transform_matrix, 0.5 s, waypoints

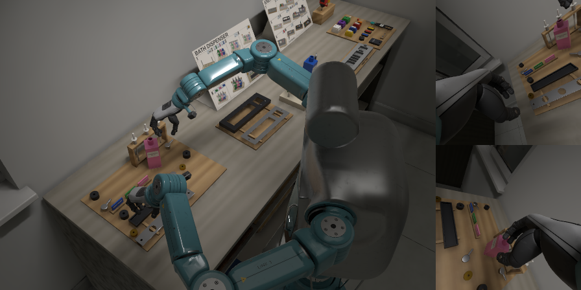R 620 -169 223, 0 0 -100, 98 20 0, 32, tips 15 23 124, 24 70 125, 7 70 125. L 570 171 222, 0 0 -100, -98 20 0, 32, tips 15 -24 124, 24 -71 125, 7 -71 125. Base. Camera 235 726 1139, 15 -68 -72, -98 -22 1
right matrix: -0.196 0.981 0.002 0.620 0.981 0.196 -0.005 -0.169 -0.005 0.001 -1.000 0.223; gripper: 0.032; thumb: 0.015 0.023 0.124; index: 0.024 0.070 0.125; middle: 0.007 0.070 0.125
left matrix: -0.197 -0.980 0.003 0.570 -0.980 0.197 -0.003 0.171 0.002 -0.004 -1.000 0.222; gripper: 0.032; thumb: 0.015 -0.024 0.124; index: 0.024 -0.071 0.125; middle: 0.007 -0.071 0.125
base: 0.000 0.000 0.000

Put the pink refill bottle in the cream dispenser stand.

right matrix: -0.197 0.980 0.004 0.620 0.980 0.197 0.000 -0.172 0.000 0.004 -1.000 0.222; index: 0.024 0.071 0.125
left matrix: -0.197 -0.980 0.004 0.569 -0.980 0.197 0.003 0.168 -0.003 -0.003 -1.000 0.222; thumb: 0.015 -0.023 0.124
base: -0.001 -0.002 -0.003
